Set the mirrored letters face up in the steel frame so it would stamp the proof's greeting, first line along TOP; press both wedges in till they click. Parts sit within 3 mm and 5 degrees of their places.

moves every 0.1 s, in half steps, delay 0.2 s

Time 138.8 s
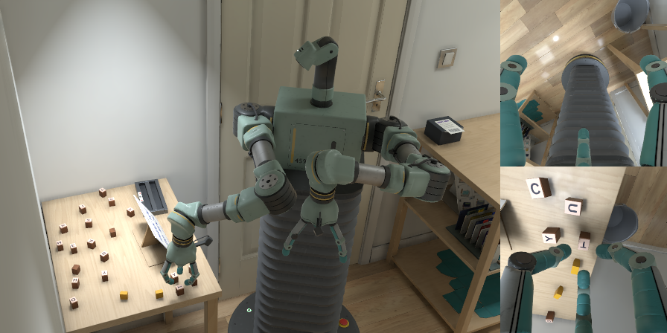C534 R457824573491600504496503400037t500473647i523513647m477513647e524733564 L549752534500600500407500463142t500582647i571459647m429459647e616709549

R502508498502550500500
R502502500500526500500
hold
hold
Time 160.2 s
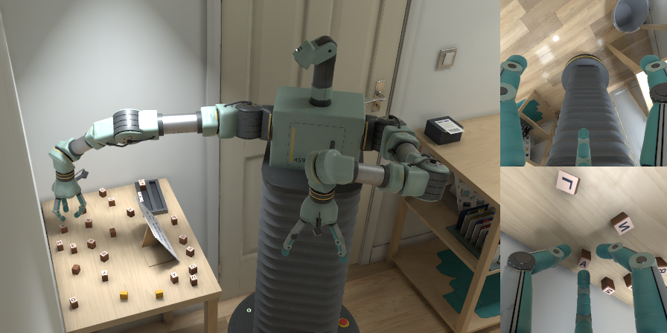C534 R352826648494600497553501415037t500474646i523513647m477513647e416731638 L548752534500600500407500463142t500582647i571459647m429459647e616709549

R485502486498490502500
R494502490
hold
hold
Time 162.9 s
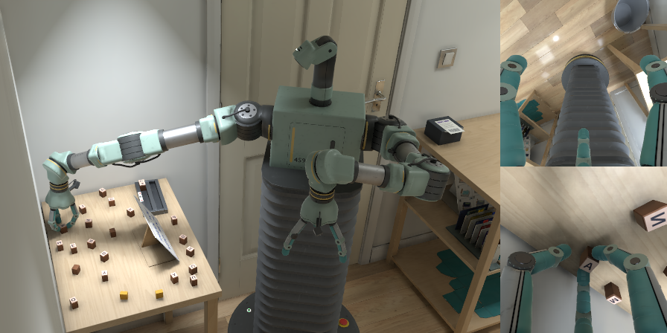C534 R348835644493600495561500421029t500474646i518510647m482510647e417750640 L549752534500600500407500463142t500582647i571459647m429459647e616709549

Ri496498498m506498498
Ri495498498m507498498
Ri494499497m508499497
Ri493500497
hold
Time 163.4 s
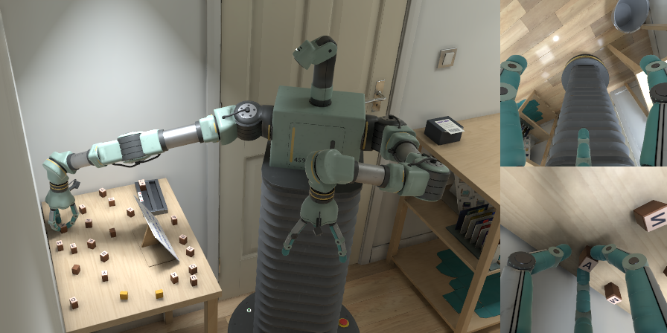C534 R348835644493600495561500421027t500474646i518509647m483509647e417750640 L549752535500600500407500463142t500582647i571459647m429459647e616709549

hold
R506474501
R510454502500502500500e497468465
R524436511500518498500e503446437
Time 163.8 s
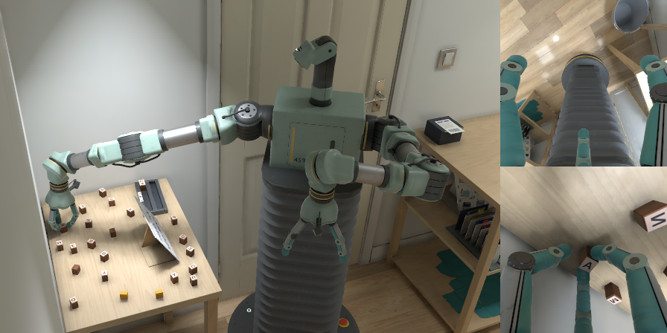C534 R348835644493600495561500421027t500474646i518509646m484509647e417750640 L549752535500600500407500463142t500582647i571459647m429459647e616709549

R542434525500540498500e511444421
R562450544500576498500
R577472560501604496500
R583490569501622494500
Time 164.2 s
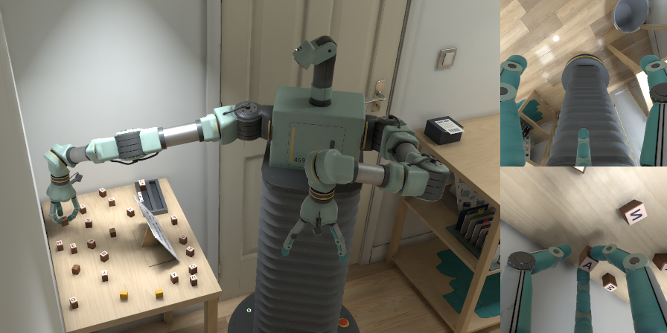C534 R351826646493600496553500415027t500474646i518509646m484509647e418741631 L549752535500600500407500463142t500582647i571459647m429459647e616709549

R582496573502626492500
R579498570500628492500
R579498570498628491500
R579498568495628493500
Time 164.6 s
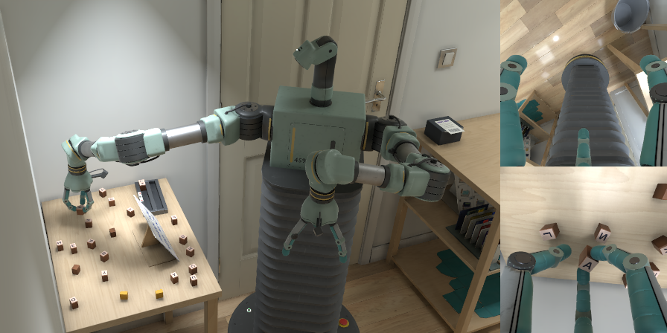C534 R364823657494600500487499401027t500474646i518509646m484509647e421737620 L549752534500600500407500463142t500582647i571459647m429459647e616709549

R579496570495628495500
R579496570495628497500e495502513 L503498503
R579496570495628497500e491496521
R579498568494628499500
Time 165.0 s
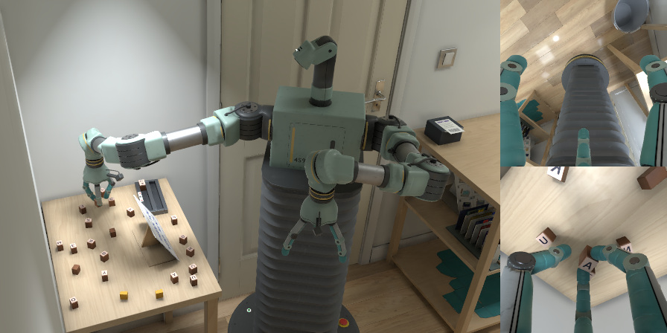C534 R378823669499600501421500439027t500474646i518509646m484509647e422740619 L549752535500600500407500463142t500582647i571459647m429459647e616709549

R579498568494628499500
R579498568494628501500
R579496568494628501500
R579496568495626503500
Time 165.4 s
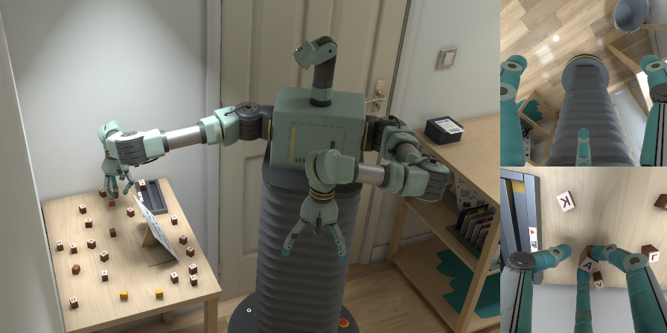C534 R392823681499600498401499514027t500474646i518509646m484509647e420740623 L549752535500600500407500463142t500582647i571459647m429459647e616709549

R578498566495622503500
R565504557497602503500
R548508541497576503500
R526506522500542502500
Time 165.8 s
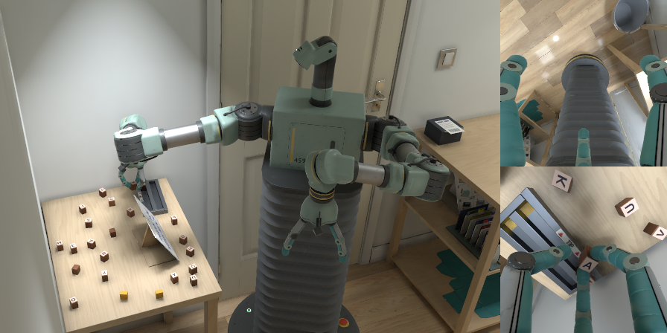C534 R405823693495600497440500580027t500474646i518509646m484509647e418742630 L549752535500600500407500463142t500582647i571459647m429459647e616709549

R512502509
hold
hold
hold
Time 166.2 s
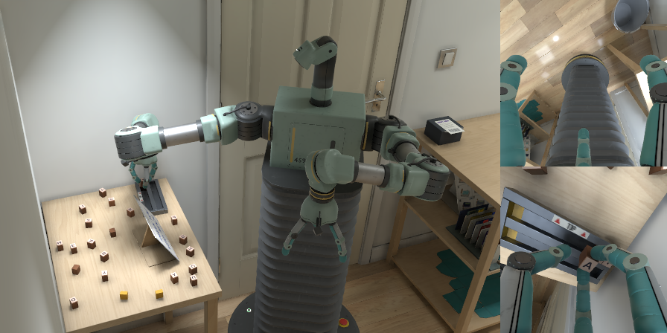C534 R411825698492600498471500596027t500474646i518509646m484509647e417743634 L549752535500600500407500463142t500582647i571459647m429459647e616709549

hold
hold
R500498502
R500500502
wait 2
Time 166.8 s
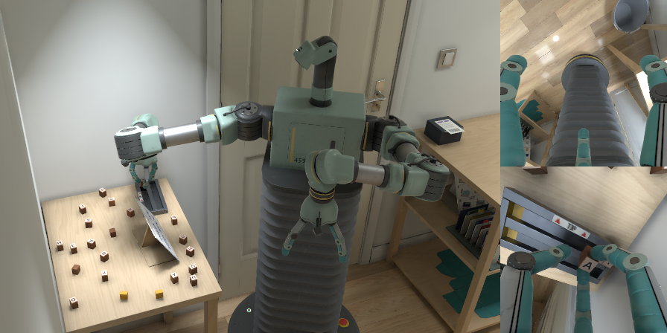C534 R411825698492600498470500595027t500474646i518509646m484509647e417743634 L549752535500600500407500463142t500582647i571459647m429459647e616709549

hold
R501512504
R503526507500498500500
R502530509
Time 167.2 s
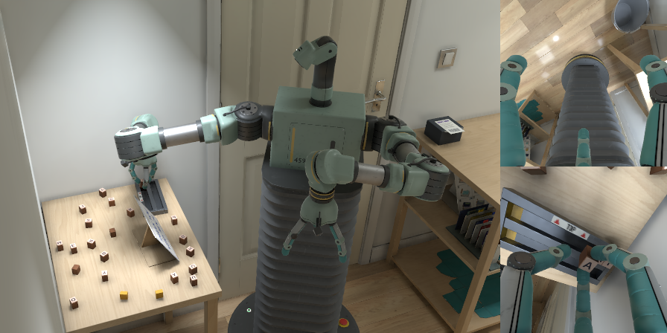C534 R411825698492600498470500595027t500474646i518509646m484509647e417743634 L549752535500600500407500463142t500582647i571459647m429459647e616709549

R502524509
hold
R503504503
R503500503503500497500
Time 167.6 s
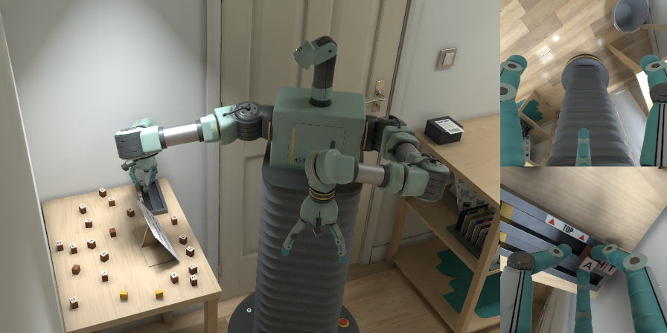C534 R411830699493600498469500595027t500474646i518509646m484509647e417744636 L549752535500600500407500463142t500582647i571459647m429459647e616709549

R502500500504500493500
R498502502505500485500
R496504501506500481500
R493504503506500481500
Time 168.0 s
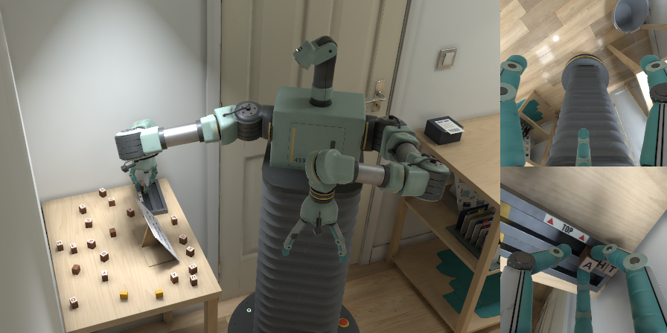C534 R411831699495600499469499595027t500474646i518509646m484509647e417745636 L549752535500600500407500463142t500582647i571459647m429459647e616709549

R495504503505500485500
R497500503504500491500
hold
R502498502
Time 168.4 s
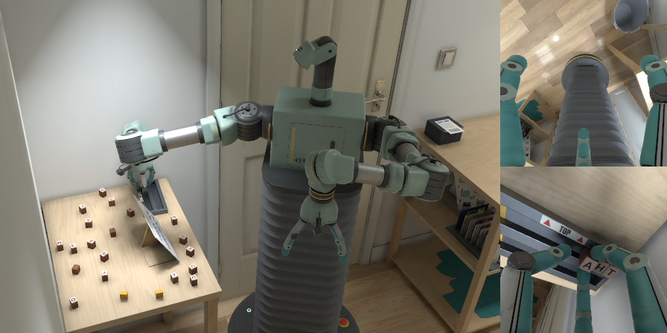C534 R410832699506600503469499595027t500474646i518509646m484509647e418747635 L549752535500600500407500463142t500582647i571459647m429459647e616709549

hold
hold
hold
Ri499501500m500501500
